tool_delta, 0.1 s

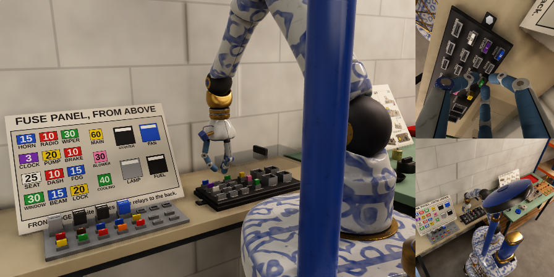R 31 297 906, 0 100 1, -47 -1 88, 17, tips 0 -19 146, 13 9 146, -13 9 145. Base. Camera 376, -1 22 97, 100 3 0

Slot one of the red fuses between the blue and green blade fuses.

R548481495500500500507t500499500i504501501m495502501 B500500500
